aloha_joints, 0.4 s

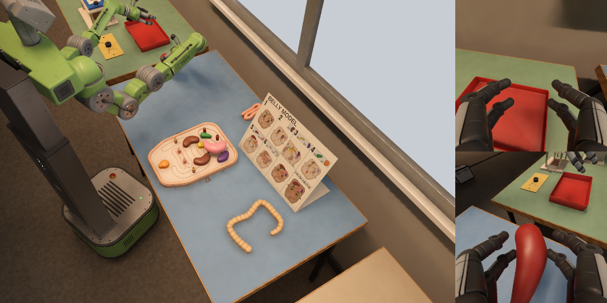R joints 1 36 53 10 95 -125 47, 641 -12 129, -7 76 -64, 100 10 0, 71, tips 18 -44 147, 18 43 147, -18 33 148, -18 -32 148. L joints 17 31 49 26 46 -68 76, 822 325 142, 79 -16 -59, -20 -98 0, 66, tips 18 41 147, 18 -41 147, -18 -38 147, -18 37 147. Torso joints 596. Base. Camera -383 -1206 1316, 48 38 -79, 62 -79 0
[0.298, 0.545, 0.850, 0.452, 0.797, -1.191, 1.323, 0.53, 0.018, 0.041, 0.147, 0.018, -0.041, 0.147, -0.018, -0.038, 0.147, -0.018, 0.037, 0.147, 0.016, 0.634, 0.923, 0.172, 1.656, -2.187, 0.815, 0.56, 0.018, -0.044, 0.147, 0.018, 0.043, 0.147, -0.018, 0.033, 0.148, -0.018, -0.032, 0.148, 0.596, 0.000, 0.000, 0.000]

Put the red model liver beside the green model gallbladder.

[0.301, 0.544, 0.850, 0.452, 0.801, -1.191, 1.320, 0.52, 0.018, 0.041, 0.147, 0.018, -0.041, 0.147, -0.018, -0.038, 0.147, -0.018, 0.036, 0.147, 0.012, 0.631, 0.929, 0.174, 1.654, -2.186, 0.820, 0.56, 0.018, -0.043, 0.147, 0.018, 0.043, 0.147, -0.018, 0.019, 0.145, -0.018, -0.018, 0.145, 0.596, -0.023, -0.110, -0.089]
